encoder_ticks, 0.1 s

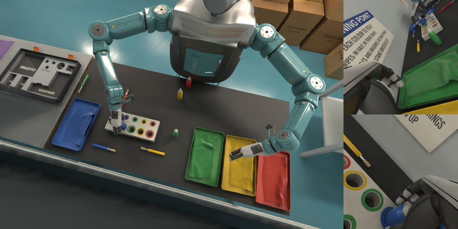R joints 92 65 -106 98 57 -39 45, 556 -353 63, 0 0 -100, 99 10 0, 46, tips 15 16 124, 22 77 126, 4 77 125. L joints 79 57 -74 81 113 -51 -53, 581 272 142, 14 -13 -98, -46 87 -18, 64, tips 15 -7 124, 21 -86 125, 4 -86 125. Torso joints 285. Base. Camera 805 -18 1003, -38 -8 -92, -24 97 2
3100,2784,840,3160,2698,1603,2563,46,15,16,124,22,77,126,4,77,125,2950,2695,1203,2969,3339,1463,1447,64,15,-7,124,21,-86,125,4,-86,125,285,0,0,2048

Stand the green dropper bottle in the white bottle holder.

3119,2794,849,3174,2719,1582,2547,46,15,16,124,21,76,125,4,78,125,2950,2695,1203,2969,3339,1463,1447,64,15,-8,124,21,-86,125,4,-86,125,285,0,0,2048
